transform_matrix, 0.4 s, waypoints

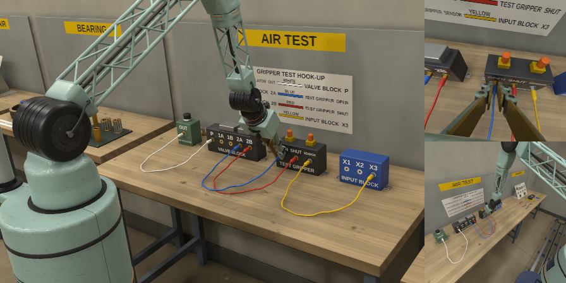R 934 -50 82, 56 0 -83, -1 -100 -1, 12. Base. Camera -595 -1039 909, 70 60 -38, 62 -78 -10
matrix: 0.828 -0.009 0.560 0.934 -0.011 -1.000 -0.001 -0.050 0.560 -0.006 -0.828 0.082; gripper: 0.012
base: 0.000 0.000 0.000

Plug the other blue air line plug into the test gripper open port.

matrix: 0.829 -0.008 0.559 0.933 -0.011 -1.000 0.002 -0.051 0.559 -0.008 -0.829 0.083; gripper: 0.025
base: 0.000 0.000 -0.001
